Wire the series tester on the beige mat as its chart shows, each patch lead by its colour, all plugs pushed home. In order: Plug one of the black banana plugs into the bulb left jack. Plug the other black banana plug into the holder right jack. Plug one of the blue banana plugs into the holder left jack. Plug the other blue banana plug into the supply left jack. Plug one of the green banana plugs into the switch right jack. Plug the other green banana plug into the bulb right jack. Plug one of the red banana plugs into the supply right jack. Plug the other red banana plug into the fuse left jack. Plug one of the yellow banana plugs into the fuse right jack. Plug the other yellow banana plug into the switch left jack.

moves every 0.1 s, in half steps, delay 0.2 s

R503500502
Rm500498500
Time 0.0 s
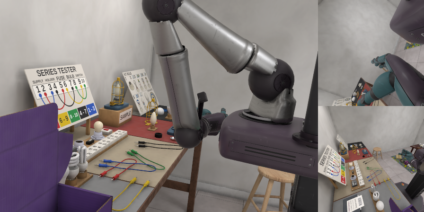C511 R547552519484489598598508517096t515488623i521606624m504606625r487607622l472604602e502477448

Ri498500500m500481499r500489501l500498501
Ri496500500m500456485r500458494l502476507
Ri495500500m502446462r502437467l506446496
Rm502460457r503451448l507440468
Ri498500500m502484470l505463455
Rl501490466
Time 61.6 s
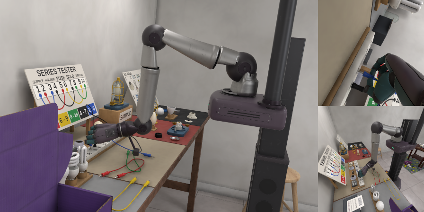C511 R438606571425536556440500420002t519534606i519557608m507545563r490543555l478542550e498497563

R506516499t502510496i502490495
R506514502t502512494i502488493
R506514502t502513493i502487492
R507516503t502515493i501485491
R509518502t503516492i501483489
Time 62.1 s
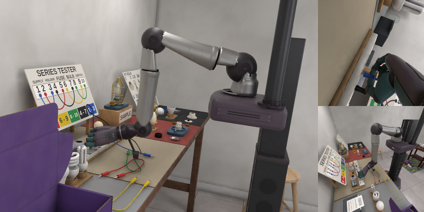C511 R438609571425536556440500420001t518535606i520556608m507545563r490543555l478542550e497499564

R509516502
hold
R507510503i503484490
R506508502
R503506500
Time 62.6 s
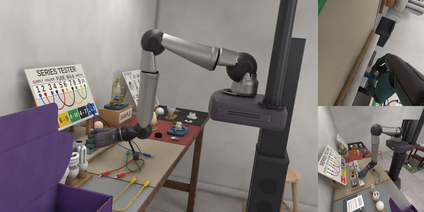C511 R438611571425536556440499420000t517536605i519556608m507545563r490543555l478542550e497501564

R503502500
R503498500
R502494501
R502492501
hold
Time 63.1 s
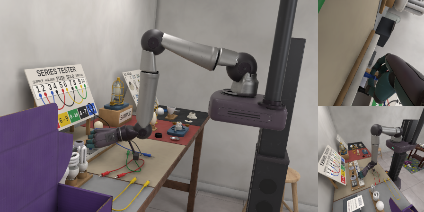C511 R438610571425536556440500420000t517536606i519556608m507545563r490543555l478542550e497501564

Rt502512494i502488493
Ri503487492
Rt502514492i502485490
Rt502516491i501483488
Ri503484489
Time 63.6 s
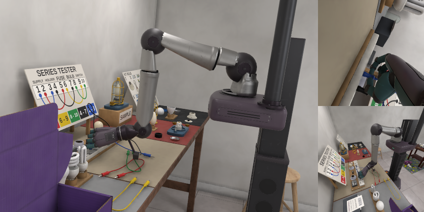C511 R438610571425536556440500420001t519535606i521556608m507545563r490543555l478542550e497500564

Rt502515493i503486491
Rt501507497i501493496
Rt500499500i499500500
R512492494t500497500i500502500
R527486486t500499500i500500499
R546474478498496493500t500499499i500501499
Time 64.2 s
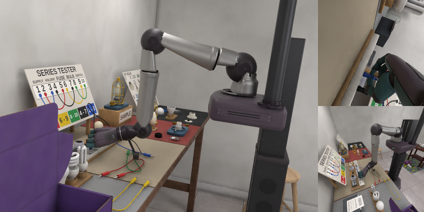C511 R438610571425536556440500420002t519534606i518557608m507545563r490543555l478542550e497500564

R560466476497492482500t499498500i499504500m500499502r500499501l500499501
R559460481494488472500t498490501i498514500m500499505r500498504l500499503
R554460490492486465500t499494501i499507500m500498507l501497504
R545464498492484463500t499493501i499508500m500499507r500498506l501499505
R539468503491484460500t500499500i500501500m499500506r500500504
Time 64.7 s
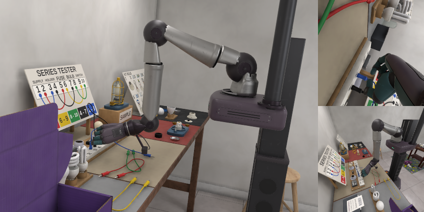C511 R447605566426543552444504418010t518529606i518563608m507544565r490542557l478541552e499490562

R535472505491482457500t500500499i500501500r500500504l500500502
R532472508491482457500t500503499i500497500m500500503r500500504l501499504
R530474511490482458500t500503499i501497499m500500501r500499503l501499503
R528476512490482458500t500501500i500499500e551446584
R526480513491484460500t500503499i501496499e549462598
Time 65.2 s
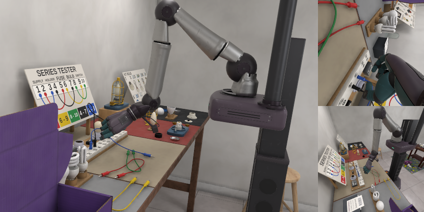C511 R456599565437567540457513411016t517525606i517569608m506544574r490541564l478539557e509471569

R524482512492484463500t500499500i500499500e549478611
R518484512493486467500t500503499i500496499
R513484513494488475500t500501500i499500500e539502592
R509486515496492479500t500505499i501494498m500500499r500500499l500501499e524502553
R508492512497492482500t500499500i500499500m500500501r500500501l500501500e502492494
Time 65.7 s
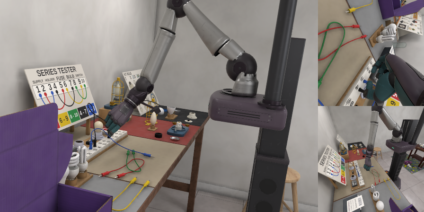C511 R462595567455585528474517405012t517528606i518565607m506544574r490540566l479539559e519463589

R511494509496492479500t500500501i500501501m500500501r500500501e487484449
R514492508494488472500t500499501l500500501
R520490511492486465500
R522490515491484460500r500500499
R522492517492484458500
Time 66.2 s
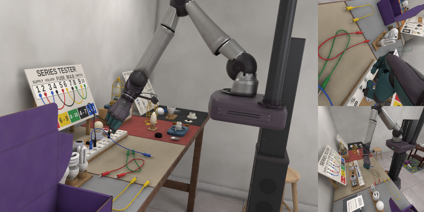C511 R464594569468592522483518403009t517530606i518564608m506543574r490540567l479539559e521461588

R519496518492482458500
R519498518492482458500
R518500517492482458500
R516502515492482458500
R516506515491484460500
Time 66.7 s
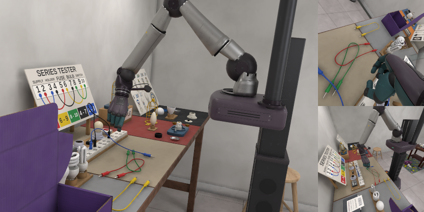C511 R469593572494599514502514401010t517530606i518565608m506543574r490540566l479539560e514464576

R516512515491484460500
R518518517492484463500
R519522515493486467500e462574493
R518530512494490475500e468568485
R515536507497494485500
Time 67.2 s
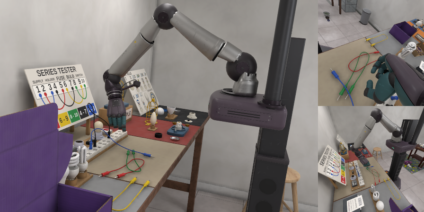C511 R474594575524597509518505402010t517530606i518565608m506543574r490540566l479539560e506477575

R511528506499496492500
hold
hold
R503500500
hold
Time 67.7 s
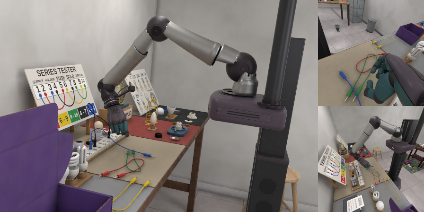C511 R477600577535593508523500403010t517530606i518565608m506543574r490540566l479539560e501488573

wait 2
R506484502499502502500
R512470504499506502500
R521466509500516503500
R528476512500524503500
R538492517501532506500
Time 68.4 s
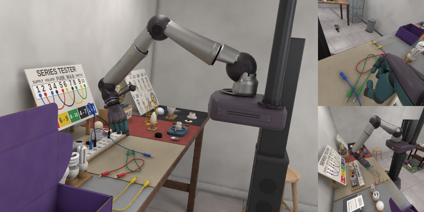C511 R477598577535593508522500402010t517530606i518565608m506543574r490540566l479539560e502486573

R543504519501538506500
R548518520501542506500
R546528519501540506500
R543538517499536504500
R537544514499530504500
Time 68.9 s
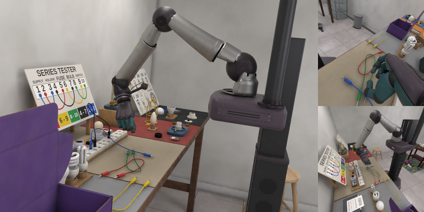C511 R485597580533595500498501400010t517530606i518565608m506543574r490540566l479539560e506478578

R527546511499522504500
R518544507
R509528502
hold
hold
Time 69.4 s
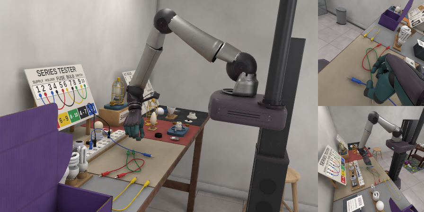C511 R492606583529595493477500403010t517530606i518565608m506543574r490540566l479539560e507480585

hold
R508512499
R518524497
R528540494e493526515
R531548494e492532519
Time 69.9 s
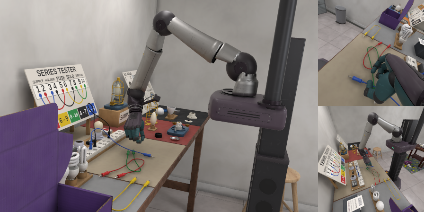C511 R492609582529595493477500403010t517530606i518565608m506543574r490540566l479539560e506482586

R529552492e491538518
R522550495e490538515
R514542496
R508530499
R504516501
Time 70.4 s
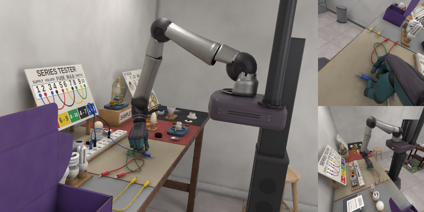C511 R498620581529595493477500403010t517530606i518565608m506543574r490540566l479539560e504488589

hold
hold
Rt500505500i500495500
hold
Ri500495500
Ri501495500
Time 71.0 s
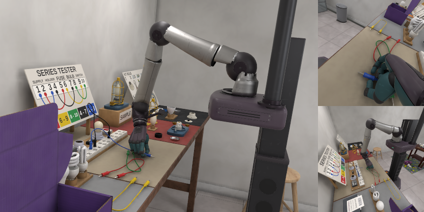C511 R498623581529595493477500403008t517530606i518564608m506543574r490540566l479539560e503492590

Rt500501500i501495500
Rt500499499i500498498
Rt501505497i501494496m500500497r500500498l500500498
Rt502510494i502491494r500500497l501500497
Rt502512494i502490494m500500497r500500497
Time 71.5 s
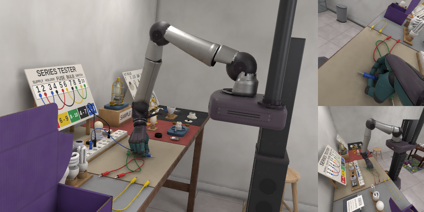C511 R498623581529595493477500403002t517533607i519558608m506543574r490540566l479539560e503492590

Rt502512494i502489494m500500497r500500497l501501497
Ri502488494m500500497r500500497
Rm500500497r500500497l500500498
Rm500500497r500500497l500500498
hold
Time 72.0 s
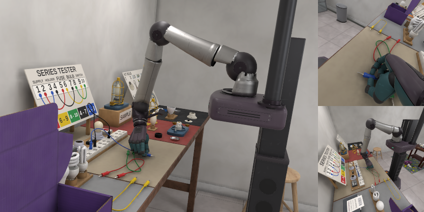C511 R498623581529595493477500403000t518535605i520557608m506544569r490540561l479540555e503492590

Rm500500497r500501498l500501498
R500498500
R498482499m500500497r500501498l500501498
R494462495
R480440487501500506500m500501499r500501499l500501499
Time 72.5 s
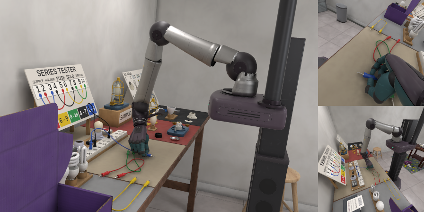C511 R498623581529595493477500403000t518535606i519556608m506544565r490541558l479541552e503492590

R465428477503500512500
R448424466507500523500
R438426459509502533500m500501499r499502499
R435436456512502540500
R438446459512502543500
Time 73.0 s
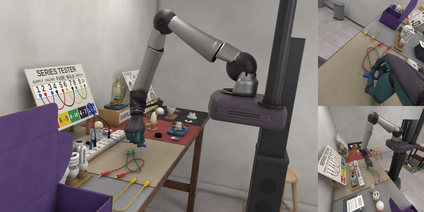C511 R490610577520598496477500403000t518535606i519556608m506545563r490542556l478542551e506480585

R440458460512500543500e536448503
R440464463511502544500e532460511
R439468461511502544500e528470517
R437470463511502544500
R439474461511500544500
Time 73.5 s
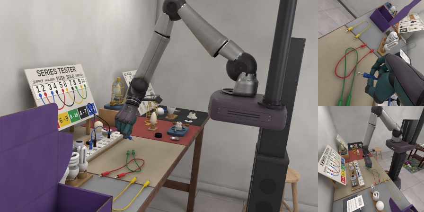C511 R475599568488599504475501403001t518535606i519556608m506545562r490543556l478542551e514466583

R439480464511500544500
R442484464511502544500
R442488467513502544500
R445492466513502544500
R445494469513500544500
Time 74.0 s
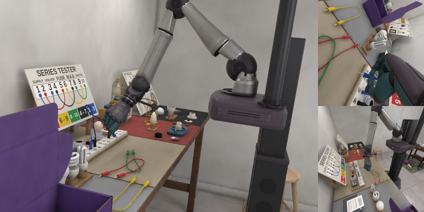C511 R460594560456589512474500404001t518535605i519557608m506545562r490543556l478542551e517464587

R447498473512500546500
R450500476512502546500
R453506478512502546500
R457508481512502546500
R458514482512502546500
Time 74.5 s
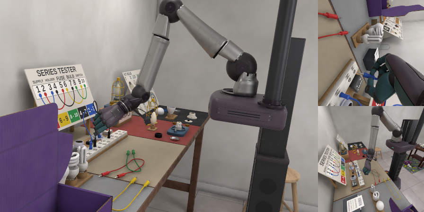C511 R447593553430569520473501404001t518535605i519557608m506545562r490543556l478542551e511469577

R458518485513502544500
R456530485510502539500
R457540486509500530500
R469546491505500519500
R483544496
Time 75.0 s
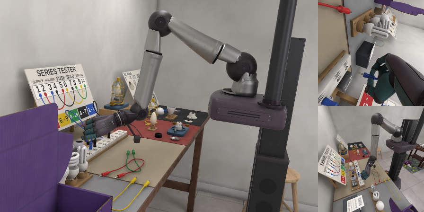C511 R436597549413542526471500404001t518535605i519557608m506545562r490543556l478542551e502483569

R494528501
R499512502
R502502501
hold
hold
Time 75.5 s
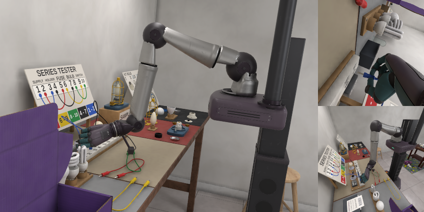C511 R432603548411536527471500404001t518535605i519557608m506545562r490543556l478542551e498495567

hold
hold
R502502501
R500504500
R500508500
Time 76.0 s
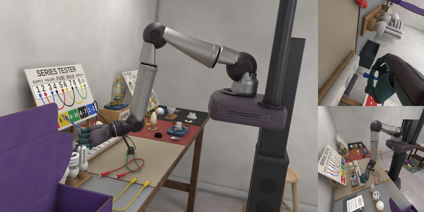C511 R432604549411536527471500404001t518535605i519557608m506545562r490543556l478542551e498495567

R502508501
R503510502
R503510502
hold
hold
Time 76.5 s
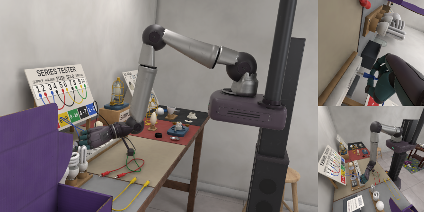C511 R432606549411536527471500404001t518535605i519557608m506545562r490543556l478542551e498496567

hold
hold
R503504502t503513494i503486491
R505510507t503515493i503485490
R505514507t503516492i504484490
R506516505
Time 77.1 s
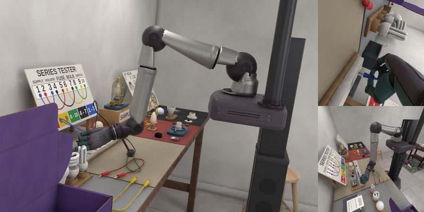C511 R432607549411536527471500404001t518535605i518556608m506545562r490543556l478542551e498498567

R506518505i504484489
R505516504
R506516505
R506516505
R506518505
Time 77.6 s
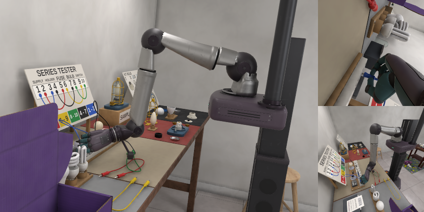C511 R432609549410536527471500404000t518536606i518557608m506545562r490543556l478542551e497500567

R506518505
R508516506
hold
R507510503
R504510501
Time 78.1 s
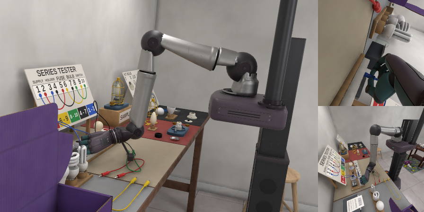C511 R432611549410536526472499404000t517536605i518557608m506545562r490543556l478542551e497502567

R504506501
R504502501
R503498502
R502494501
hold
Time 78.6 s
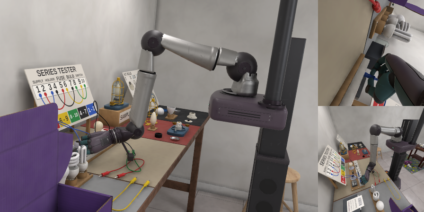C511 R432611549411536527471500404000t517536606i518557608m506545562r490543556l478542551e497502567

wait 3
R503498500t502512494i503487492
R504498498t501504498i501495497
R518492497t500499500i500501500
R538484494t500497500i500503500
R561472497499498494500t500495500i500505499
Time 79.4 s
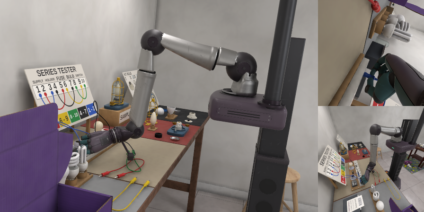C511 R432610549411536527471500404001t518535606i518556608m506545562r490543556l478542551e497501567

R579464507499496489500t499493502i499509500m500499505r500498504l501498503
R588458524499492479500t499495501i499507500m500498507l500499503
R592456538497488469500t499499500i499502500m500499508r500498507l501498505
R588458550496486463500i500499500m500500506r500500504l500499503
R583464559494484459500m500500505r500500504
